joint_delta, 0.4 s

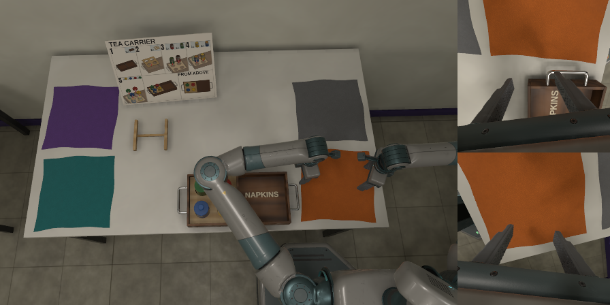R joints 91 30 -83 124 95 -96 29, 467 -88 123, 0 1 -100, 91 -41 0, 80. L joints 94 39 -87 123 95 -93 3, 498 158 121, 1 1 -100, -98 -17 -1, 81. Torso joints 636. Base. Camera 141 436 1417, 32 0 -95, -1 -100 0

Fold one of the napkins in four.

R469571490533468506257504 L472432490522470517481503 T499 B500500500
